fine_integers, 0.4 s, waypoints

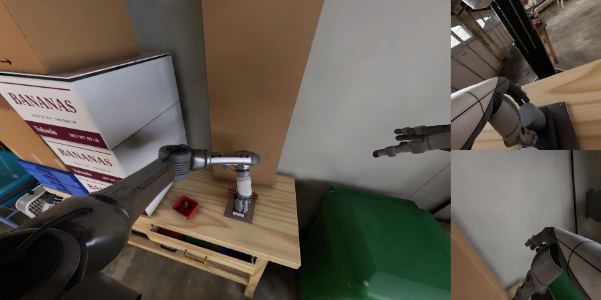R 571 -255 563, 53 60 -60, 77 -64 4, 104, tips 9 -10 133, 25 112 135, 7 113 135, -11 113 131. L 598 108 83, 0 1 -100, 89 45 1, 61, tips 12 -11 134, 26 -89 135, 7 -89 136, -11 -44 66. Camera 138 25 790, 74 26 -62, 33 -94 0
57097,-25466,56315,-22889,-10981,-11626,10370,876,-995,13308,2490,11223,13493,653,11267,13535,-1139,11306,13135,59814,10757,8307,-16425,-26707,-181,6108,1216,-1147,13407,2603,-8870,13549,687,-8879,13580,-1068,-4414,6581

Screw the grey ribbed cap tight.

57095,-25299,56365,-22904,-10996,-11635,10370,877,-993,13309,2491,11221,13493,655,11266,13535,-1140,11305,13136,59829,10956,8277,-3927,-31086,-77,6036,1243,-1216,13413,2552,-8866,13551,687,-8989,13580,-1067,-4363,7089
